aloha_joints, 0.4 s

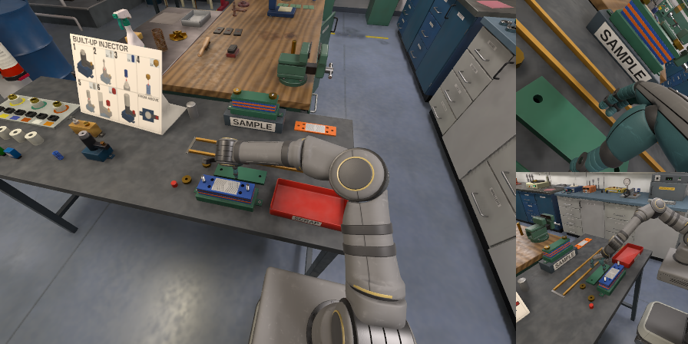R joints -6 56 61 89 -92 64 95, 476 351 47, 0 0 -100, 100 0 0, 69, tips 13 -2 105, 18 80 106, 4 80 105. Torso joints 531. Base. Head 13 52. Camera 13 177 646, 60 14 -79, 23 -97 0
[-0.109, 0.972, 1.061, 1.546, -1.609, 1.120, 1.657, 0.86, 0.013, -0.002, 0.105, 0.018, 0.080, 0.106, 0.004, 0.080, 0.105, 0.531, 0.000, 0.000, 0.000, 0.230, 0.910]

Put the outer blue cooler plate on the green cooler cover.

[-0.066, 0.838, 1.202, 1.594, -1.485, 1.237, 1.616, 0.86, 0.013, -0.002, 0.105, 0.018, 0.081, 0.106, 0.004, 0.080, 0.105, 0.531, 0.000, 0.000, 0.000, 0.233, 0.911]
